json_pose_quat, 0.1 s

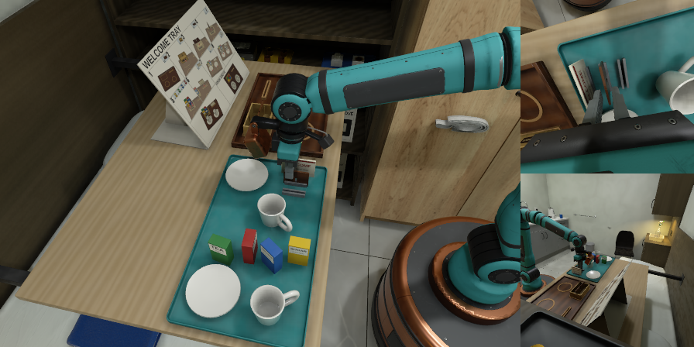R 657 41 54, 0 0 -100, -5 100 0, 18. Camera 544 644 727, 20 -64 -74, -96 -27 -4
{"arm": {"position": [0.657, 0.041, 0.054], "rotation": [0.000, 0.024, -1.000, 0.000], "gripper": 0.018}}

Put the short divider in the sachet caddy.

{"arm": {"position": [0.657, 0.041, 0.048], "rotation": [-0.001, 0.024, -1.000, 0.000]}}
